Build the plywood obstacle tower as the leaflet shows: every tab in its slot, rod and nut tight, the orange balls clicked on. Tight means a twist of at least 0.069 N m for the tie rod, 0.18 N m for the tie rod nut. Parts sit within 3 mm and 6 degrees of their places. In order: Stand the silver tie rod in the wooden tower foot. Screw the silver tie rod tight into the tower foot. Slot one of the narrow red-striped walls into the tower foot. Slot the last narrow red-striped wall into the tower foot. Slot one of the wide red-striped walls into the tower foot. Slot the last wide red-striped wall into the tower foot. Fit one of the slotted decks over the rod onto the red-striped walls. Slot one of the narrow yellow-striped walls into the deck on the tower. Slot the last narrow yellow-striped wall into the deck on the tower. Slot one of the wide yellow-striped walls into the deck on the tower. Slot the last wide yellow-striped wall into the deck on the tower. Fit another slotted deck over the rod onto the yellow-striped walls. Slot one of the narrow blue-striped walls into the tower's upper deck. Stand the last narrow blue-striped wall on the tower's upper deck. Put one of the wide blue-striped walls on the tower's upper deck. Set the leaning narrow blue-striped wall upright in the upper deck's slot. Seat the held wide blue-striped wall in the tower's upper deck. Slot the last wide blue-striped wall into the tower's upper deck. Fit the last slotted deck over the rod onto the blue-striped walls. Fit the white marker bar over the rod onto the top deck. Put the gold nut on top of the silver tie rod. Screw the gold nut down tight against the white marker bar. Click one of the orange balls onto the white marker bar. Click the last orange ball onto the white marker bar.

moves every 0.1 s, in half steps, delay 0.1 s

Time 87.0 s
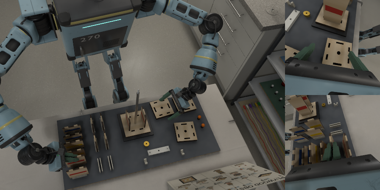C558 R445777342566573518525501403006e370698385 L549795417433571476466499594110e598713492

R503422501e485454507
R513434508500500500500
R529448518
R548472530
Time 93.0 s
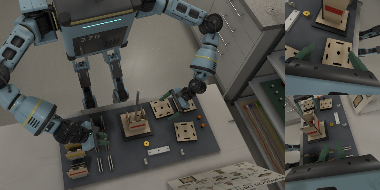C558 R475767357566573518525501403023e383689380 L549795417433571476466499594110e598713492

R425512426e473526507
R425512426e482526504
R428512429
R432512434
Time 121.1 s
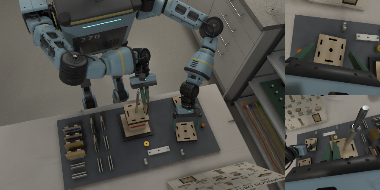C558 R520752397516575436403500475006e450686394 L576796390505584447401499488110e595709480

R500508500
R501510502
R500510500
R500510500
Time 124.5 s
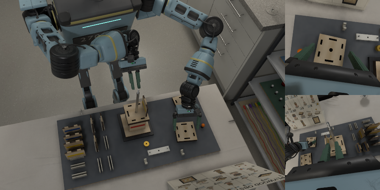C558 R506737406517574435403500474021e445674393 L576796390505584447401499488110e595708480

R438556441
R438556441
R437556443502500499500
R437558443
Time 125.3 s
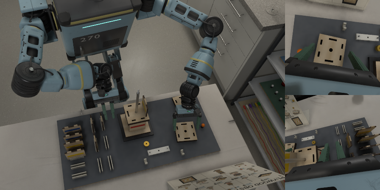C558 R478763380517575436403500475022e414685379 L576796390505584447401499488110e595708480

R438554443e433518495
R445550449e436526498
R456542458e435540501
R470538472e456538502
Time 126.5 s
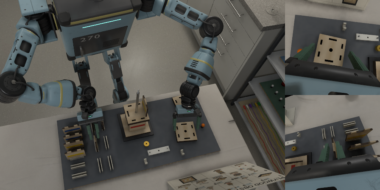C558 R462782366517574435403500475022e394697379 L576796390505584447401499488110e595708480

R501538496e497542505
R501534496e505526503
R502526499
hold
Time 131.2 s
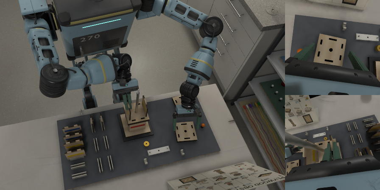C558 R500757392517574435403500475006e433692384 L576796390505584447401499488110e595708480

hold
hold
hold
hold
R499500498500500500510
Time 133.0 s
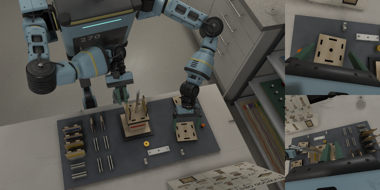C558 R493740390517574435403500474016e423682382 L576796390505584447401499488110e595709480

R444446466501496489506
R485460461501492478500
R521472457499488471500
R544482456498486469500
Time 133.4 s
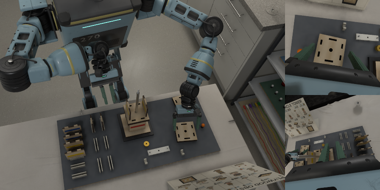C558 R482729383526572436405509471022e403678380 L576796390505584447401499488110e595708480

R551488457497484467500
R549488458495482468500
R545484459494480468500
R541480459492478469500e463526502
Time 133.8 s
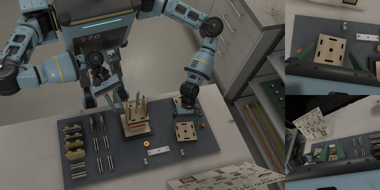C558 R492726373549562439413530460022e394684379 L576796390505584447401499488110e595709480

R535480459489476472500
R527482461485476475500
R518484465482474479500 L500500500
R510488467481472481500
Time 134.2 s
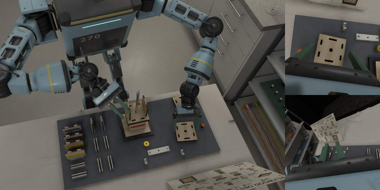C558 R499722364570545444428542444022e386689380 L576796390505584447401499488110e595708480

R503494472480472486500
R496500476478472491500
R487508481477472493500
R480518486478470497500
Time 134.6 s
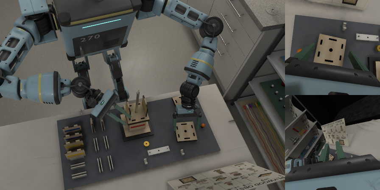C558 R500720357584528454446538425022e378695382 L576796390505584447401499488110e595708480

R473528490480470503500
R466536494479470507500
R461542498480472511500
R456550500481472513500
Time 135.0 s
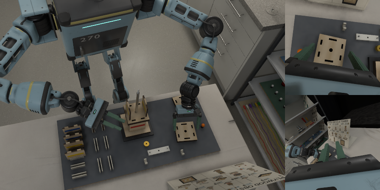C558 R494725355593523470465524410022e370697385 L576796390505584447401499488110e595708480

R453558503482472516500
R445564506486472520500
R439568506486472522500
R433572508489474525500
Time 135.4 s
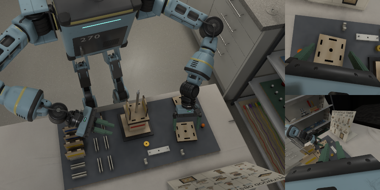C558 R483737356594531487483509402022e364694387 L576796390505584447401499488110e595708480

R427574510490476527500
R421574510492476528500
R417576511495476529500
R415572512497478528500e484494510
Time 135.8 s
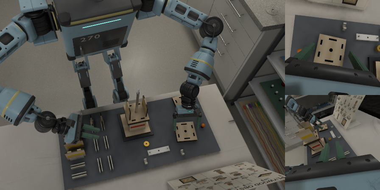C558 R467753359588548501501500400022e360690389 L576796390505584447401499488110e595708480

R413570510498480530500e475508515
R411570513498480530500e475518515
R421562510498482526500e482522510
R439554508499486522500e484526510
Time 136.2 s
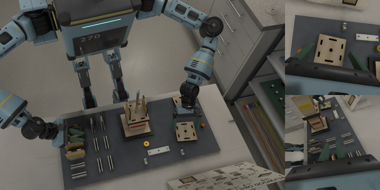C558 R448769362574566513518500402022e355691392 L576795390505584447401499488110e595708480

R461542505499492515500e490526508
R482534502500496506500e497524503
R494526500
hold
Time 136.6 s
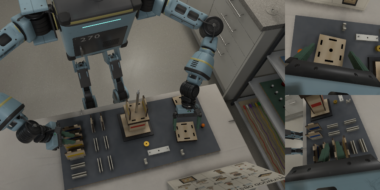C558 R439778363565573518525502403022e353696394 L576795390505584447401499488110e595708480

R502500499498500501500
hold
hold
R502510499
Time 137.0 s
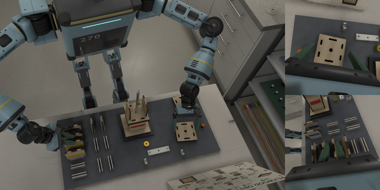C558 R438780363565574518525502403022e353697393 L576796390505584447401499488110e595708480

R503522501499500498500
R503532501
R503536501501498497500
R503532501
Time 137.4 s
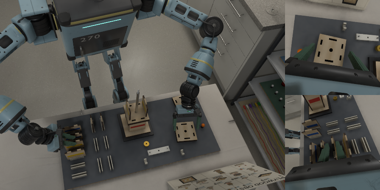C558 R439784363566573518525501403022e354700393 L576796390505584447401499488110e595708480

R500524500
R500512500
hold
hold
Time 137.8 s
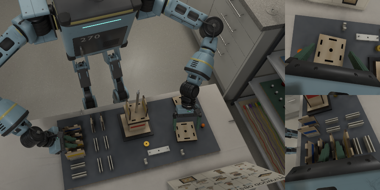C558 R439790364566573519526502403022e356703392 L576796390505584447401499488110e595708480

R500500500500500500478
hold
hold
hold
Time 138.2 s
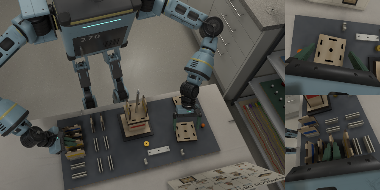C558 R439789363566573519526502403006e356703392 L576796390505584447401499488110e595708480

R501498502
R499484503
R498466501500500500500
R500442500
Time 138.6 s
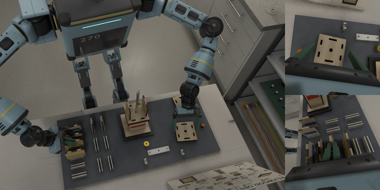C558 R439787363566573518526501403006e356702392 L576796390505585447401499488110e595708480

R505428503e485458507
R522428508
R542436513500500500500
R564448521
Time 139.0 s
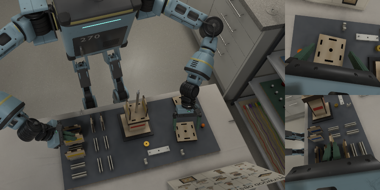C558 R442773365566573519525502403006e353695394 L576796390505584447401499488110e595708480

R580458526
R590462529
R592462530e563462468
R592460530
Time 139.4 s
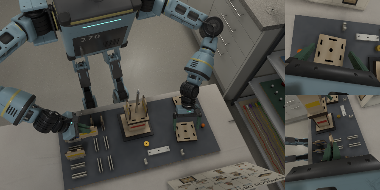C558 R460763370566573519526502403006e361689389 L576796390505584447401499488110e595708480

R592460530
R592458528
R592462530
R592462528
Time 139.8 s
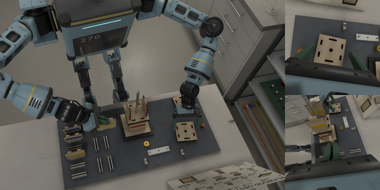C558 R481755376566573519526502403006e377680383 L576795390505584447401499488110e595709480

R592462528
R592462528500502500500e591454501
R592468528e590460505
R581480521
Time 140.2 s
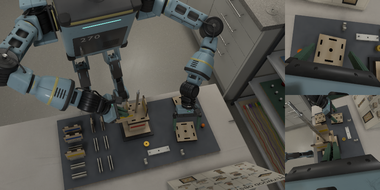C558 R501746382566573518525502403006e396671381 L576795390505584447401499488110e595709480

R566496516
R546510510
R527524510
R510530509
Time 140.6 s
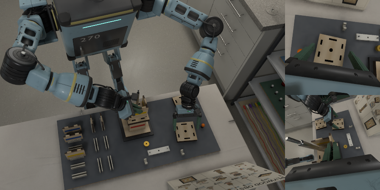C558 R514747385566573518525502403006e410670382 L576796390505584447401499488110e595708480

R502528506
R499518504
hold
hold
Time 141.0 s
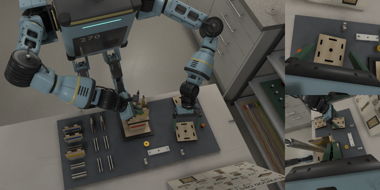C558 R515751386566573518525502403006e413672382 L576796390505584447401499488110e595708480

R498500501
R497500503
R496502506
R497504505
R499506504
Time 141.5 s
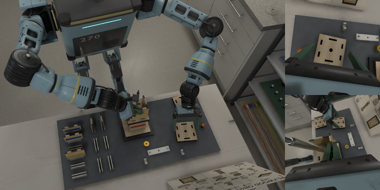C558 R515752387566573518525502403006e413672382 L576796390505584447401499488110e595708480

R501508502
R500510500
R500510500
R500510500
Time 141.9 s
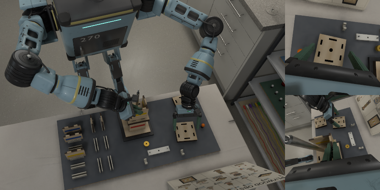C558 R514753387566573518525502403006e413673382 L576796390505584447401499488110e595708480

R500510500
R498510501
R498508501498500501500
R500508500
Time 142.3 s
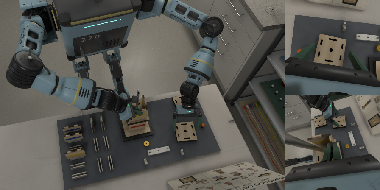C558 R515755387566573518525502403006e414674381 L576796390505584447401499488110e595708480

R500506500
hold
hold
R500502500500500500511
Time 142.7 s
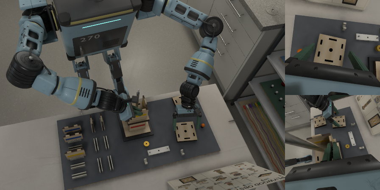C558 R515756387566573517525501403006e414674381 L576796390505584447401499488110e595708480

R499498498
R500484500
R500466500
R498456501
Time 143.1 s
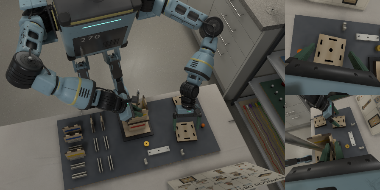C558 R515755387566573517525501403017e414673382 L576796390505585447401499488110e595709480

R493452498
R484454495
R470462491501500502500
R447474480
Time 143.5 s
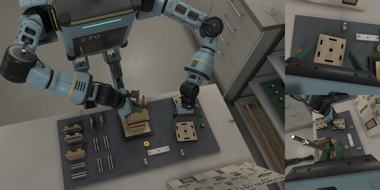C558 R513745387566573517525501403017e410667383 L576796390505584447401499488110e595708480

R428488469
R420514462
R419536460e422540495
R418548458e425548498
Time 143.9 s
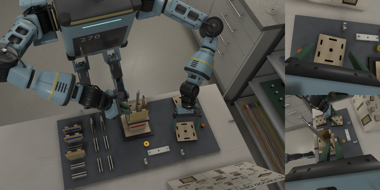C558 R498742381566573517525501403017e394669382 L576796390505584447401499488110e595708480

R418550456500500500506e431546502
R418550456
R418552456
R420550455
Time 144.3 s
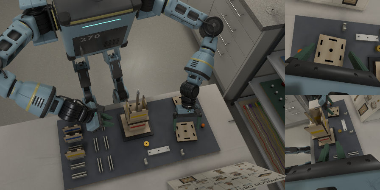C558 R480753372566573518525501403023e379679383 L576795390505584447401499488110e595708480

R420548455
R418548456501500502500
R418550456
R420550457e467534515
